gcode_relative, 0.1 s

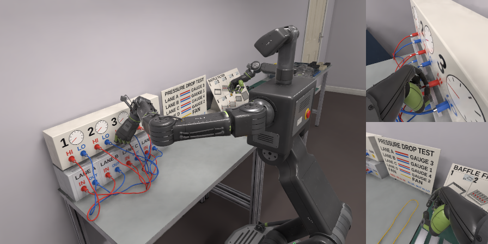R 480 -396 203, -9 50 -86, 98 18 0, 4, tips 18 33 106, 18 61 108, 6 43 74, -10 40 66, -22 39 59. L 617 394 172, 47 -22 -85, 1 -97 26, 0, tips 18 -38 105, 20 -57 108, 7 -44 68, -10 -41 60, -21 -40 54. Base. Camera -333 972 738, 62 -66 -42, -74 -66 -6

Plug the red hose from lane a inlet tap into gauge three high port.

T1 G91 G1 X0.0 Y-0.5 Z-0.2 A0.0 B0.0 C0.0 S4.2
T2 G91 G1 X0.0 Y-0.5 Z0.2 A0.0 B0.0 C0.0 S11.4
T2 M100 (thumb) -0.3 2.1 0.0
T2 M100 (index) -0.3 -1.4 -1.0
T2 M100 (middle) 0.0 1.7 2.3
T2 M100 (little) 0.5 1.0 0.3
